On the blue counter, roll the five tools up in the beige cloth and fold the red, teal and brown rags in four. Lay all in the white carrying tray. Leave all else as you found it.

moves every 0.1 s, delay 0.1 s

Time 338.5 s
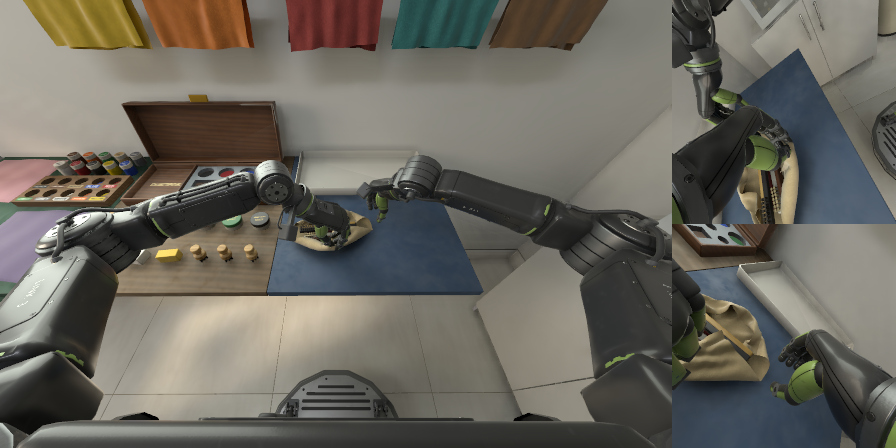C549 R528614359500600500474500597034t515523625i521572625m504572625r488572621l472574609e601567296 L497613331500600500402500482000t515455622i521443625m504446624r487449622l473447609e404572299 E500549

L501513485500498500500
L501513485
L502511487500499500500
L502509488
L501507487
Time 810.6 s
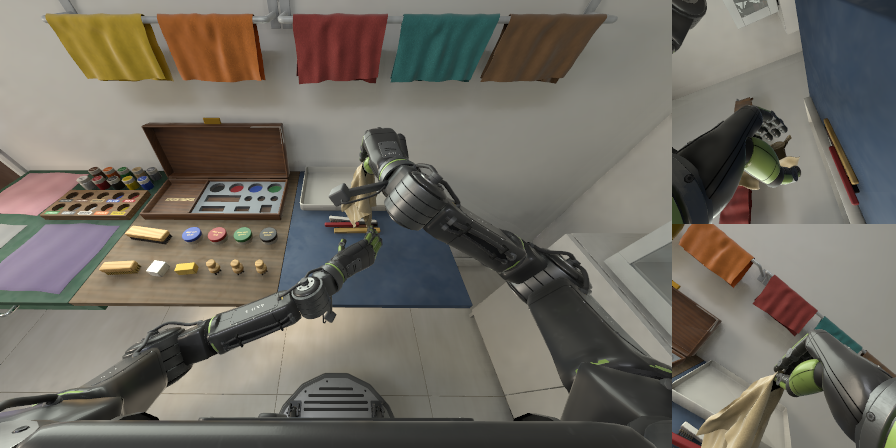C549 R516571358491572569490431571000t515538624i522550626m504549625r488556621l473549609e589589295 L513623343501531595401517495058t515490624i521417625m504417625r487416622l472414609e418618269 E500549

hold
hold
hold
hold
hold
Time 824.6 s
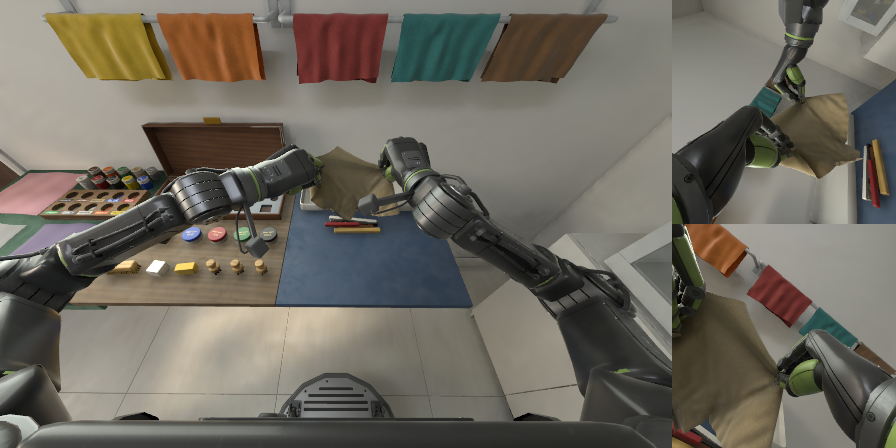C549 R527575357491572569490431571000t515538624i522550626m504549625r488556621l473549609e600590286 L488573346532568566422558478000t512458625i521449626m503450625r487453622l475450610e386575282 E500549

R504503498t501512496i499492497m500497499 L501475499490501491500
R503502498t501514495i499491496m500496498r500499500 L501476500490501492500
R503502498t501516494i498490496 L502478500490501492500
R504501498t501516494m501496498r500499499 L501479500492500493500
R504500498t501508497i499497499m501503500r500504500l498506501 L501483499494500494500
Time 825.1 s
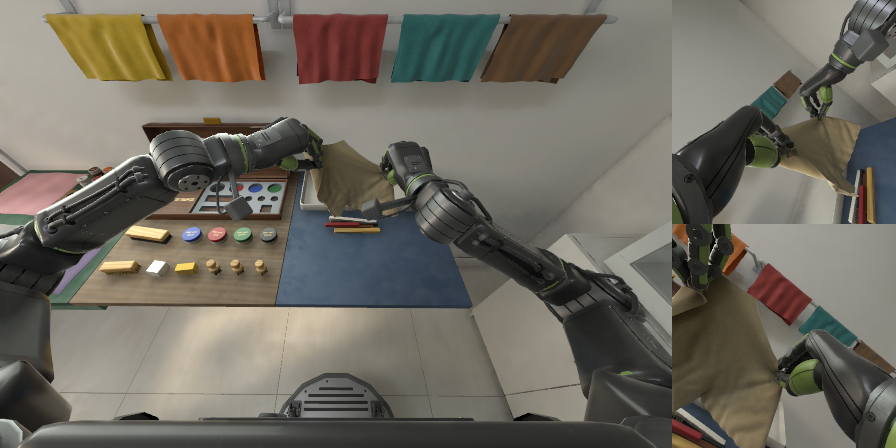C549 R528576356490572569490431571000t516539624i522551626m503549625r488554621l473549609e602590284 L489562345545574550431564467000t512458625i521449626m503450625r487453622l476450610e386569284 E500549

R504500498t500492500i500513501m500515501r500513501l498515501 L500487500495500495500
R502499498t500481501i500520500m500519501r500517501l500523500 L501491499496500497500
R502498498t499478501i500519500m500520500r500512500l501519499 L501493499497500498500
R502497497t499486500i500512498r500509500 L501495499498500498500
R502497497t500495500i500505499r500505500l501506499 L501496500498500498500
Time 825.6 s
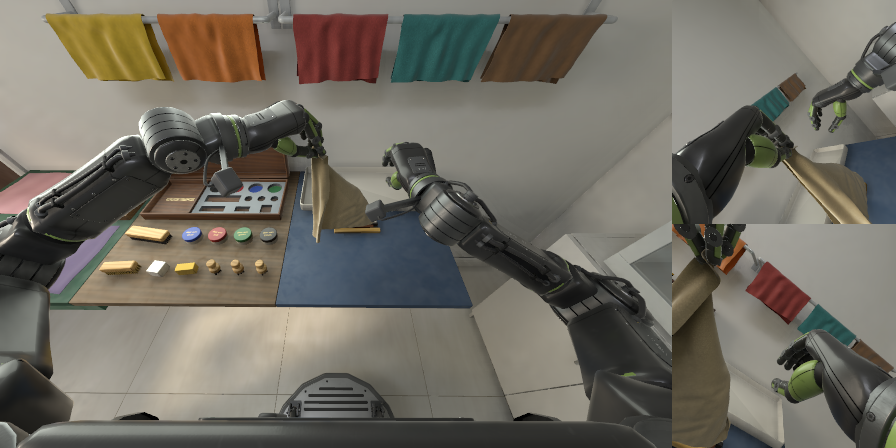C549 R530577356491572569490431571030t515524625i521569626m504568626r488570622l472571610e604590283 L490556345551575542436566461000t512458625i521449626m503450625r487453622l473451610e387567286 E500549

R502498497 L502496499498500498500
R504499497m500501500l500502500 L502496499
R507500497 L501496499499500499500
R511501496501499500500 L501496499499500499500
R517504494502497501500 L501496499499500499500
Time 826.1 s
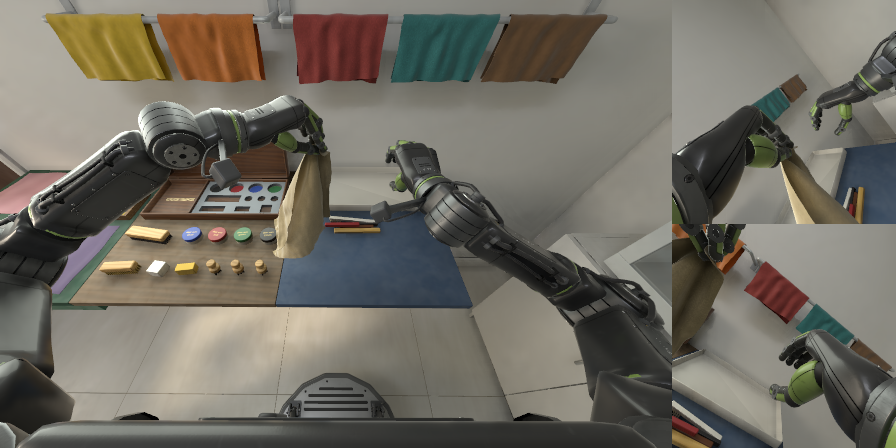C549 R532576355491572569490431571040t515519625i521574625m504574625r488575622l472577609e606589281 L491554345554574540438567459000t512458625i521449626m503450625r487453622l473451610e387566287 E500549

R522506494502496501500 L501497498499500499500
R525507494502496500500 L501498498499500499500
R526508493503496500500 L501498499
R525508494503496501500e525483466
R524508494502496501500
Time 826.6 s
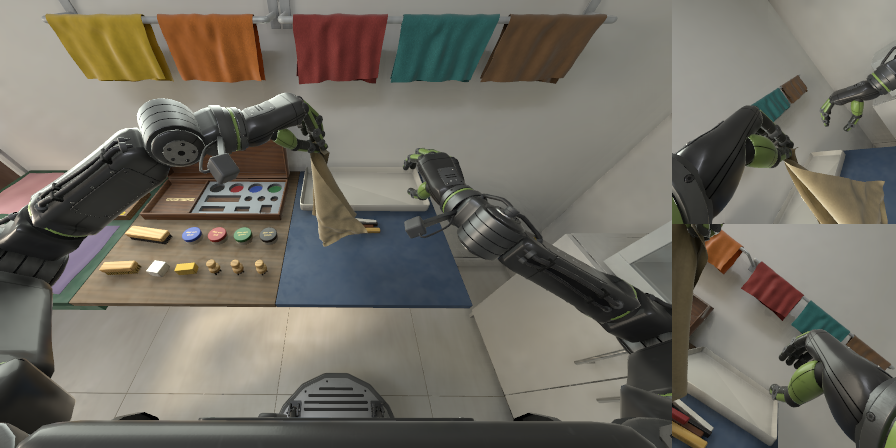C549 R543580352486569571486428568040t515519625i521574625m504575625r488575622l472577609e618585266 L491553345555574538439567458000t512458625i521449626m503450625r487453622l473451610e387566287 E500549

R520506495502497500500
R514504496502498500500
R507502498
R502500499500499500500
hold
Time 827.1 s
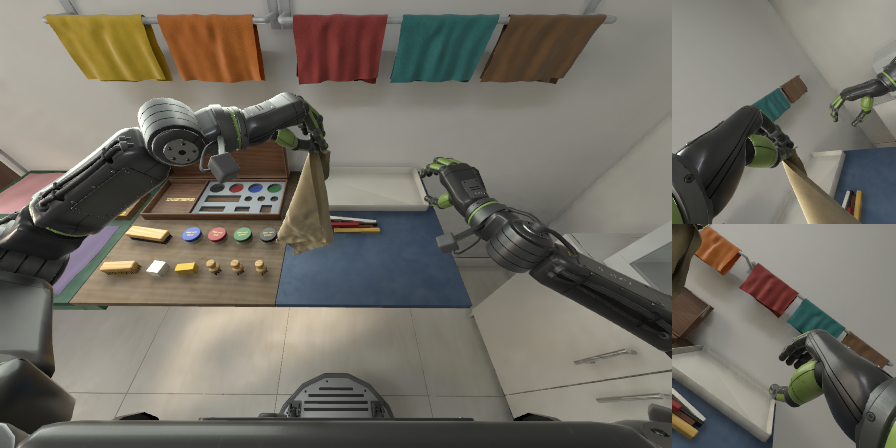C549 R552583350482567572483425565040t515519625i521574625m504575625r488575622l472577609e626578254 L491553345555574538439567458000t512458625i521449626m503450625r487453622l473451610e387566287 E500549

hold
hold
hold
R498498498
L500499498
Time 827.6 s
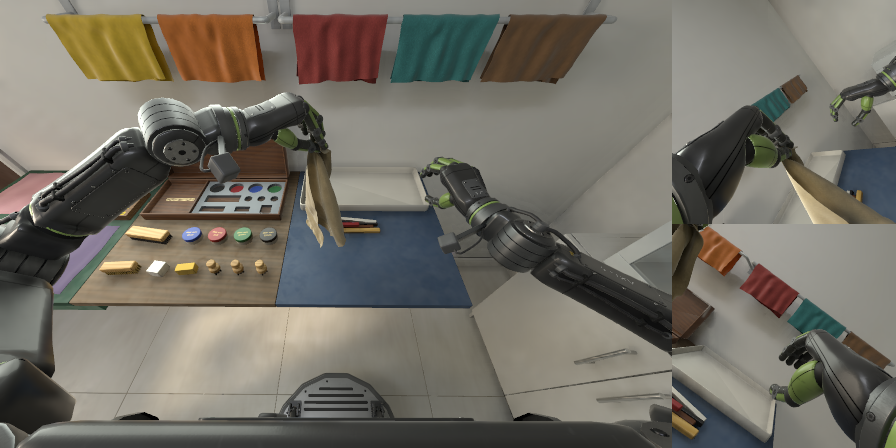C549 R552583350481567572483426565040t515519625i521574625m504575625r488575622l472577609e626577254 L491553345555574538439567458000t512458625i521449626m503450625r487453622l473451610e388566287 E500549

hold
hold
hold
hold
hold
